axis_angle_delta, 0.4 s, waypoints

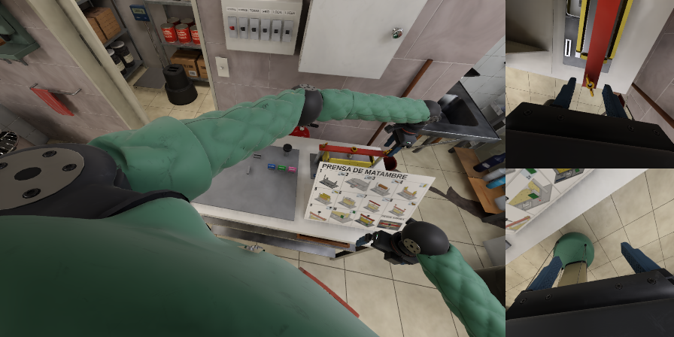R 411 -305 162, 0 0 -100, 0 -100 0, 110. L 885 -274 189, -2 -1 -100, 95 32 -3, 50. Base. Head 29 57. Camera 125 25 856, 47 26 -84, 48 -88 -1

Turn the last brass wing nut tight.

right position: 0.0 0.0 0.0; rotation: -0.82 -0.48 0.31 0.1
left position: 0.1 0.0 0.0; gripper: 1.0
base: 0.0 0.0 0.0
